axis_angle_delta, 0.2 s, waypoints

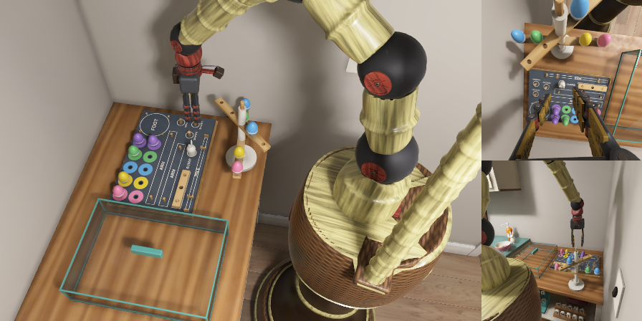R 577 -152 259, 3 -1 -100, -35 94 -2, 48. Base. Camera 147 593 1236, 19 -53 -83, -93 -35 1

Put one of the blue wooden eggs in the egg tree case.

position: -4.4 -0.5 3.1; rotation: 0.17 0.41 -0.89 2.3
base: 0.0 0.0 0.0
